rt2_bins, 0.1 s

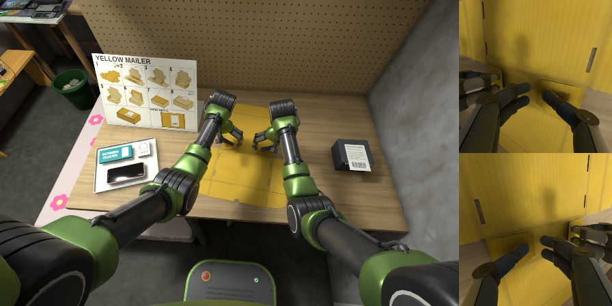R 617 -85 35, 6 48 -88, 11 87 48, 17, tips 0 -19 146, 12 16 146, -12 16 146. L 630 21 35, -6 -48 -88, 11 87 -48, 17, tips 0 19 146, 12 -16 146, -12 -16 146. Base. Camera 102 5 829, 51 4 -86, 7 -100 0

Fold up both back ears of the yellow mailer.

0 127 124 135 128 128 128 158 128 119 127 128 134 128 128 134 128 129 133 135 128 128 128 161 128 137 128 128 121 128 128 121 128 128 128 128
